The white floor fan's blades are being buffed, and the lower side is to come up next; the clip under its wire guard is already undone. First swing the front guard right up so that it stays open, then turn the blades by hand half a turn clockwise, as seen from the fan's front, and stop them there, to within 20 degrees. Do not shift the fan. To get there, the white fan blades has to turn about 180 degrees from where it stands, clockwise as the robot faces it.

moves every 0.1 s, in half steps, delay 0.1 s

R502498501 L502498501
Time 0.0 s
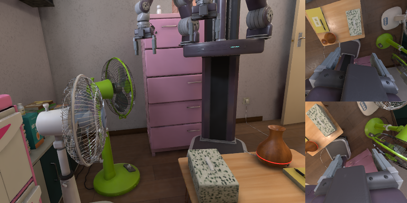C514 R490496499500600500406500534094e529386522 L556486447501600501406500534094e606394480

R501500498498502501500 L504498499
R496504493495506505500 L507498496500498500500
R490508485492510506500 L511498490500496500500
R485514477489514510500 L514498485500494500500
R479518470484520512500 L518498478500492500500
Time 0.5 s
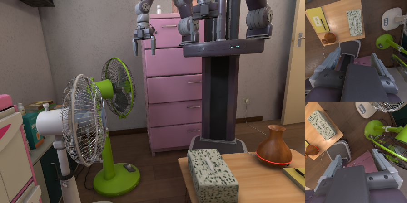C514 R488498496496600495409498540094e528387521 L557486445501600501405500532094e606394479

R473522462481524516500 L521498475500492500500
R468526458481528518500 L524498473499492502500
R466528456480528520493 L524498473499490502500
R466526456480528522500 L526498474500490500500
R464526455480528522486 L526498474498490499500
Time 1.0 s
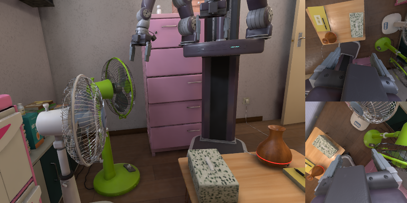C514 R479506485478596482421493562087e523391515 L563486438500600501403500524094e609394476

R463528453482526522500 L526498474498490499500
R463528453481526524488 L528498474500490500500
R463528453483526526500 L528498474500492500500
R465526453485526527490 L527498476500492500500
R462526455485524527500 L529498477500490500500
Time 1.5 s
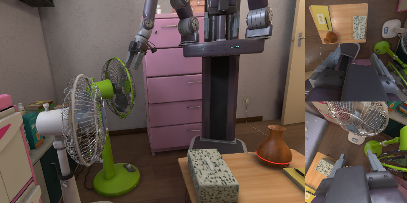C514 R469514473454586477440489579056e517401504 L569486431500600501401500516094e612394473

R462526457484522529494 L529498477500490500500
R464524457484522529500 L528498479500490500500
R465524460484522531497 L528498479500490500500
R467522460484520531500 L531500477498490499500
R469520461486518531500 L531500477499492498500
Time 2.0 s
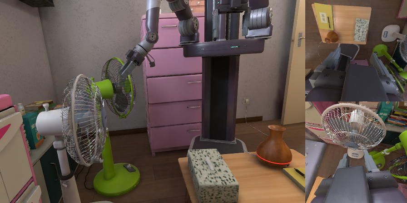C514 R458521462430568478460488591047e514416490 L576486424500600501400500506094e615394470

R468518463486518531500 L530498479501492498500
R470518465483518533500 L530498479500490500500
R473516468481516532500 L530498479500490500500
R475514469481514532500 L532498482500490500500
R478512474484514531500 L529498483500492500500
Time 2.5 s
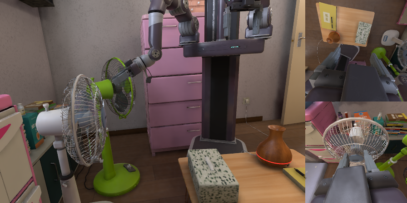C514 R450526453411543482477493597047e514435479 L584486418500600501400500498094e618394467

R485510479485512525500 L526498486500492500500
R490506485487508519500 L521498489500494500500
R492504490490506514500 L516498494500496500500
R495500495494504509500 L509498496
R499498498
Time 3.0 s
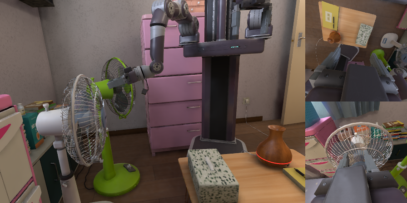C514 R447528449405527486486500599047e515448475 L588486416500600501400500493094e621394466

R502498501499500502500
hold
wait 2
R502496501 L503498503
R502494501
L503498503
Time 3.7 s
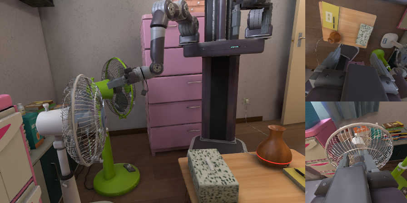C514 R447528449404526486486500599047e515448475 L588486416500600501400500493094e621393466

hold
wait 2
R501502502 L501502502
R501508502e497512497 L501510502e498512499
R502516501e499520498 L502518501e500520500
R502524501e500528500 L502524501e500528500
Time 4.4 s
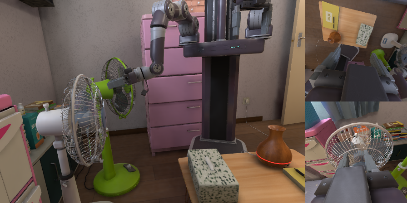C514 R447530449404526486486500599047e515450475 L588487416500600501400500493094e620396466

R502530501e500534500 L502530501e500534500
R501538502e498540499 L503538503e500540500
R501544502e498548499 L502544501e499544498
R501548502e498552499 L502548501e497544495
R502542501e500546500 L502544501e499542498
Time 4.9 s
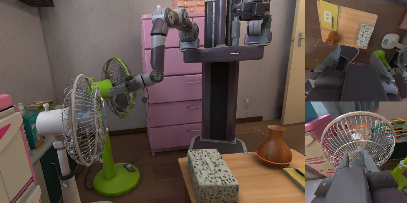C514 R447540449404526486486500599047e515461475 L588498416500600501400500493094e620406466

R502538501e500542500 L501540502e498542499
R502538501e500542500 L501538502e500542500
R502538501e500542500 L502540501e498542499
R500536500e500540500 L502538501e500540500
R500536500e500540500 L502538501e498540499
